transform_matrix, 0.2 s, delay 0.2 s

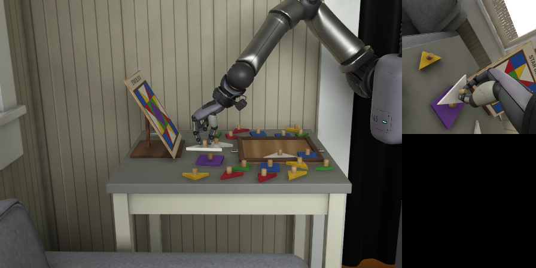R 562 -136 68, -2 -10 -100, 97 -23 0, 3, tips 13 28 105, 14 49 105, 5 38 53, -9 36 47. Base. Camera 799 1001 406, -19 -95 -27, -98 20 -2
matrix: 0.233 0.972 -0.021 0.562 0.968 -0.234 -0.097 -0.136 -0.099 0.002 -0.995 0.068; gripper: 0.003; thumb: 0.013 0.028 0.105; index: 0.014 0.049 0.105; middle: 0.005 0.038 0.053; ring: -0.009 0.036 0.047
base: 0.000 0.000 0.000

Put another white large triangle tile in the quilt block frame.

matrix: 0.554 0.830 -0.062 0.522 0.826 -0.557 -0.081 -0.155 -0.102 -0.006 -0.995 0.068; gripper: 0.000; thumb: 0.014 0.037 0.102; index: 0.015 0.040 0.102
